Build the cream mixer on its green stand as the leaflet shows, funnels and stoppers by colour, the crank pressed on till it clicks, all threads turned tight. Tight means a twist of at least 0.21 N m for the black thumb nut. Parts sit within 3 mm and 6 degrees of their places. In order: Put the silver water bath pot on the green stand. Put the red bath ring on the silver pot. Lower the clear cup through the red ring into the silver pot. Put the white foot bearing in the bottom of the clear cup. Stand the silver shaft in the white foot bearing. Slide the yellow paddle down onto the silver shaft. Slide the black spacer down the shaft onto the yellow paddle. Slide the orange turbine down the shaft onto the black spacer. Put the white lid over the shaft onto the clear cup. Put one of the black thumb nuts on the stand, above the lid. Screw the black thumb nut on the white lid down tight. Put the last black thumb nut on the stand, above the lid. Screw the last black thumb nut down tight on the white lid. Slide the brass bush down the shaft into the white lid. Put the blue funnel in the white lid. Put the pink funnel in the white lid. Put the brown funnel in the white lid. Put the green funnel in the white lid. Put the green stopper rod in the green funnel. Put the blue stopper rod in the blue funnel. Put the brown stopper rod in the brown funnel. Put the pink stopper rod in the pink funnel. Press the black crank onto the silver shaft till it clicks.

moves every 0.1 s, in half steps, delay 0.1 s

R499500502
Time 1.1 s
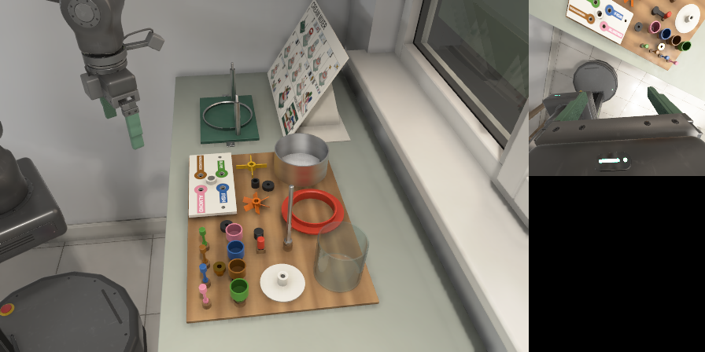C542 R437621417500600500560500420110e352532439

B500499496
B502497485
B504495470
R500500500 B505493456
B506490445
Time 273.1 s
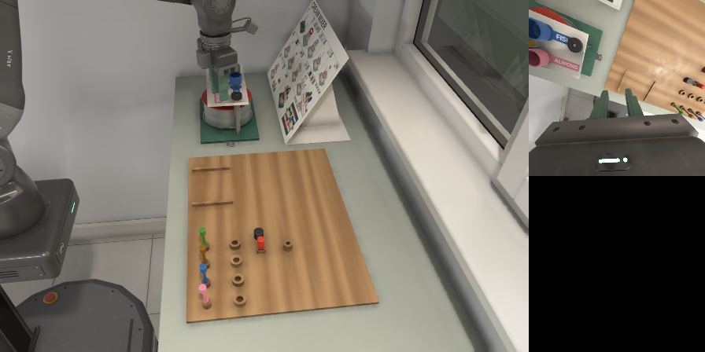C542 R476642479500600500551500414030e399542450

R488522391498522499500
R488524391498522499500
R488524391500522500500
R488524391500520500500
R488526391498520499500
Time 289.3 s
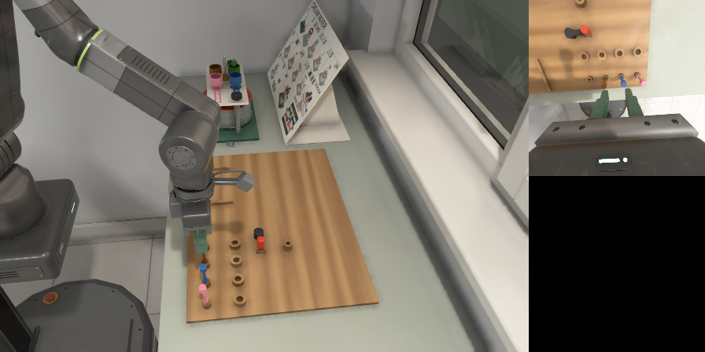C542 R472664383500600500511500401030e408544414

R497512490
hold
R497498501
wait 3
R498498504
R498498506
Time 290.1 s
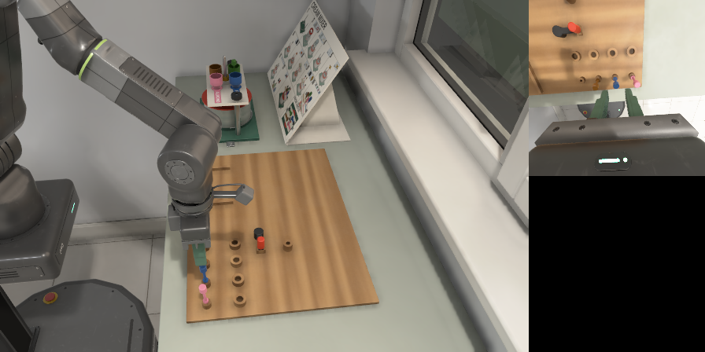C542 R472666380500600500511500401030e411545412

hold
hold
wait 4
R497512501
R497528501
R498542499
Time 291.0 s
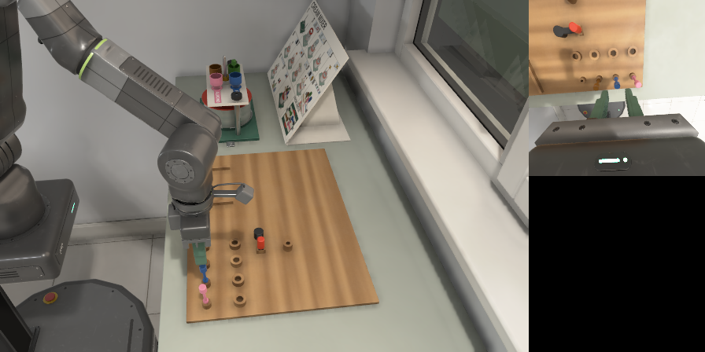C542 R472667381500600500511500401030e411546412

R498546499
R497538501
R497526501
R497512501
hold
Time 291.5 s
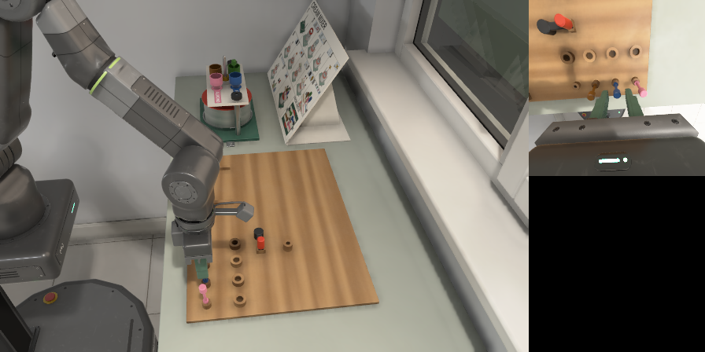C542 R472677381500600500511500401030e417550410

hold
R497498501501500498496
hold
R497498501500500500496
hold
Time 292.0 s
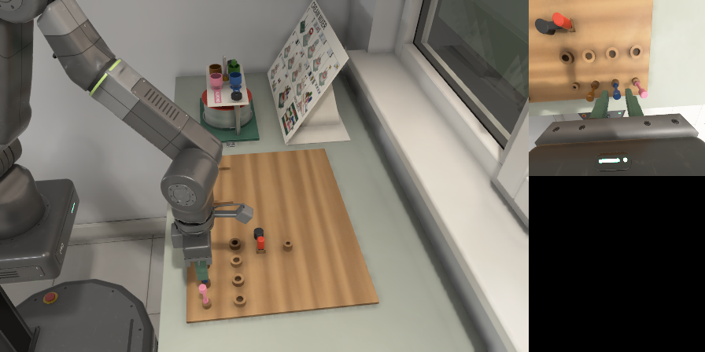C542 R472678381500600500511500401030e418550410

R499498502500500500496
hold
hold
hold
R497500501500500500496
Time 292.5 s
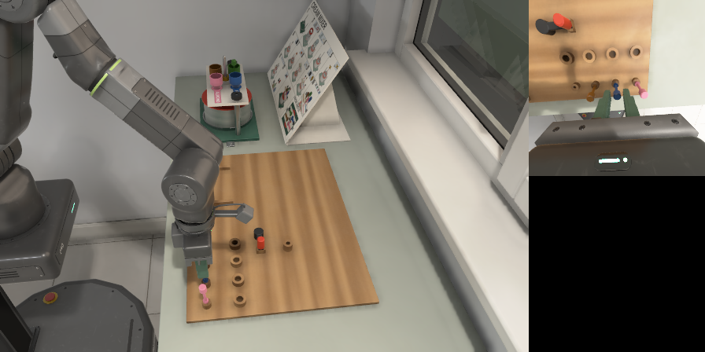C542 R472678381500600500511500401021e418550410

hold
R497498501500500500496
hold
R498498499500500500496
hold
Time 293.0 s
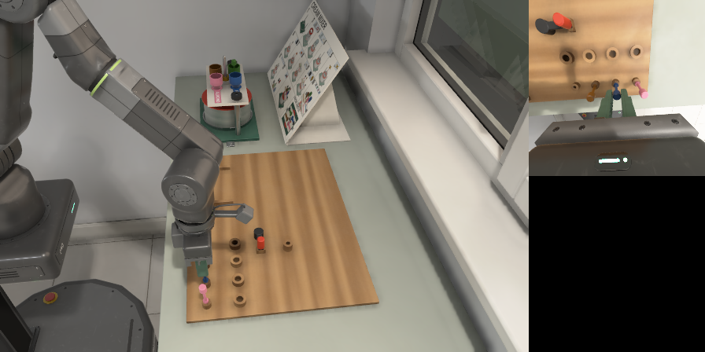C542 R472678381500600500511500401014e418550410

R498498499498500499496
hold
hold
hold
R498490499
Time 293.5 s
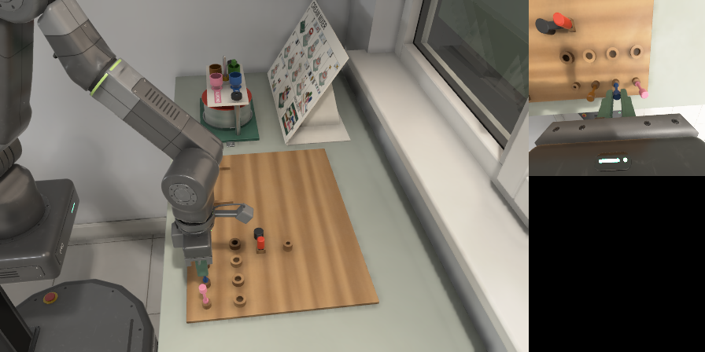C542 R472678381500600500511500401013e418550410

R498476499
R499448502
R499422508
R499408528
R499406549
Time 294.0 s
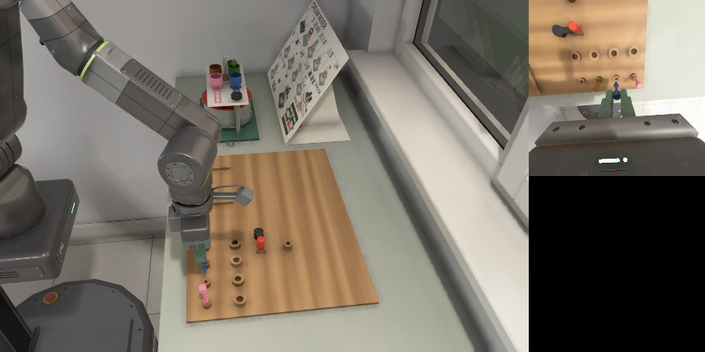C542 R472665382500600500511500401013e411546412

R503420572
R502436590
R502452600
R503460605
R504468606
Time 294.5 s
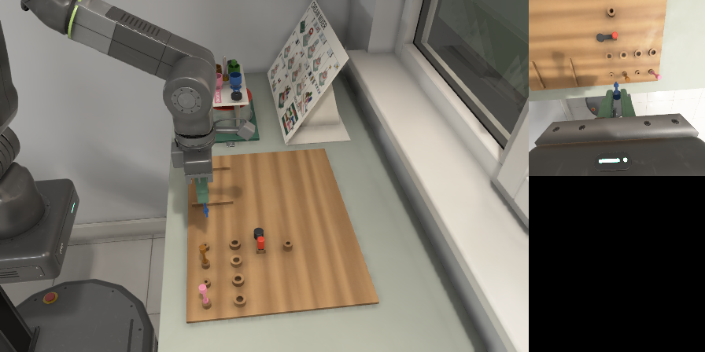C542 R473647404500600499511499401013e398539422

R504472607501500503500
R505474610
R505476610
R503478609500500500500
R504480607
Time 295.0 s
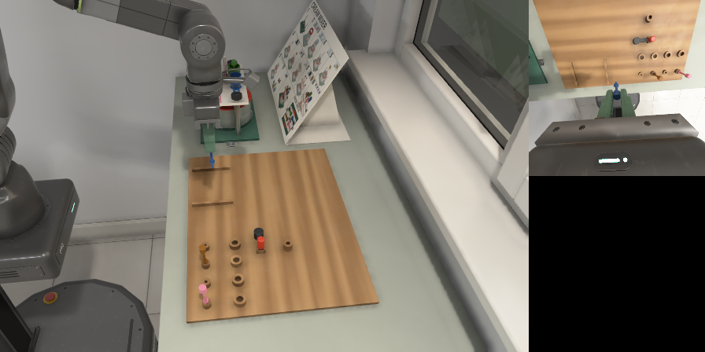C542 R474640433499600499511499401013e394537431

R503480609499500502500
R505480610
R505480610
R504480607
R504480607500500500500
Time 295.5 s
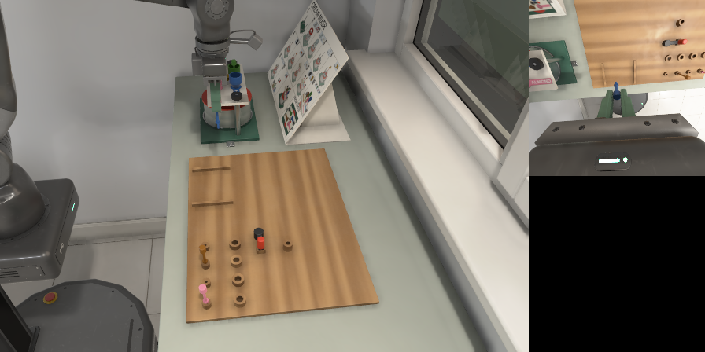C542 R476635463498600498511498401013e395539441

R504480607
R503482609499500502500
R503482609
R506482608
R504482607
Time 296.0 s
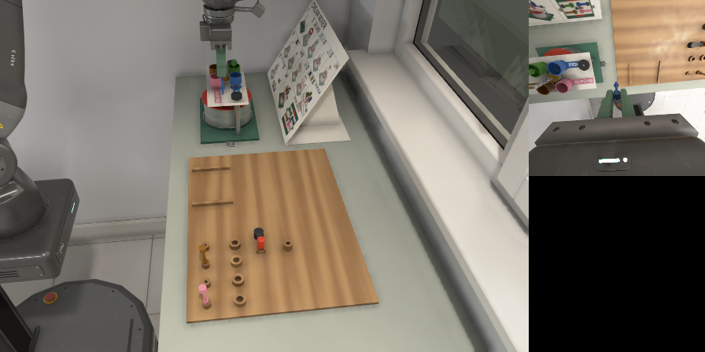C542 R477630492497600496511497401013e399544453

R504482607
R504484607500500500500
R503488603
R503494594
R503508568502500501500
